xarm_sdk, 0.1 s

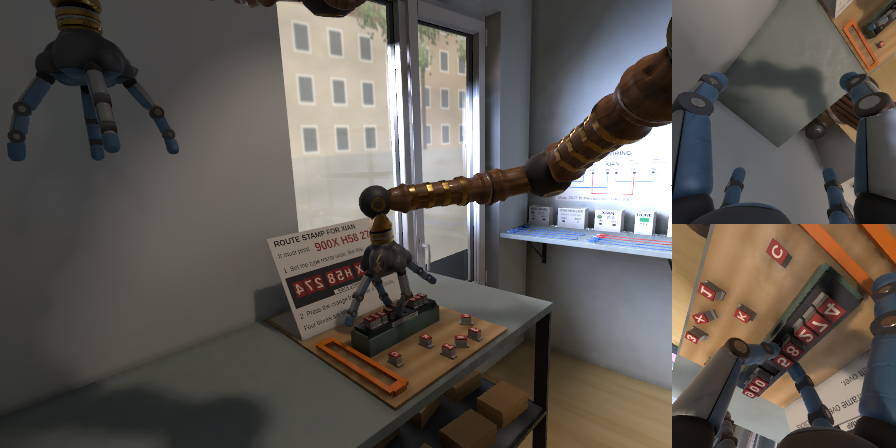R 648 -231 96, -3 -14 -99, 99 -16 0, 24, tips 0 -22 179, 140 0 162, 0 21 179, -143 0 161. L 763 340 534, 0 0 -100, 0 -100 0, 195, tips 0 110 179, 110 0 179, 0 -110 179, -110 0 179. Base. Camera 43 412 483, 78 -60 -18, -62 -78 -8
right.set_servo_cartesian([648.4, -231.1, 95.6, -179.8, 8.2, 80.6])
right.set_gripper_position(103)
right.move_thumb(0.0, -22.2, 178.9)
right.move_index(140.1, -0.1, 162.1)
right.move_middle(0.1, 21.2, 178.9)
right.move_ring(-142.6, -0.1, 160.8)
left.set_servo_cartesian([763.1, 339.8, 534.3, -179.9, 0.1, 0.0])
left.set_gripper_position(850)
left.move_thumb(0.0, 109.7, 178.9)
left.move_index(109.8, 0.0, 178.8)
left.move_middle(0.0, -109.8, 178.8)
left.move_ring(-109.8, 0.0, 178.8)
base.move(0.0, 0.0, 0.0)

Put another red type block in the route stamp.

right.set_servo_cartesian([648.5, -231.0, 91.5, -179.8, 8.2, 80.6])
right.set_gripper_position(40)
right.move_thumb(0.0, -20.6, 178.2)
right.move_index(139.8, -0.1, 162.4)
right.move_middle(0.2, 19.6, 178.0)
right.move_ring(-142.8, 0.0, 160.1)
left.set_servo_cartesian([763.2, 339.7, 534.2, -180.0, 0.2, 0.0])
